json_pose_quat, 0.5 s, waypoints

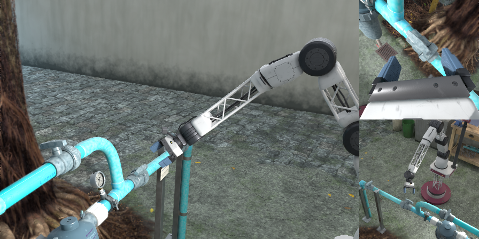R 976 76 982, 65 48 -58, 72 -62 30, 94. Camera 339 1530 1742, 33 -88 -34, -93 -37 6
{"arm": {"position": [0.976, 0.076, 0.982], "rotation": [0.059, -0.778, -0.431, -0.454], "gripper": 0.094}}

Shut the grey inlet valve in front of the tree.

{"arm": {"position": [1.027, 0.115, 0.936], "rotation": [0.062, -0.774, -0.433, -0.457]}}
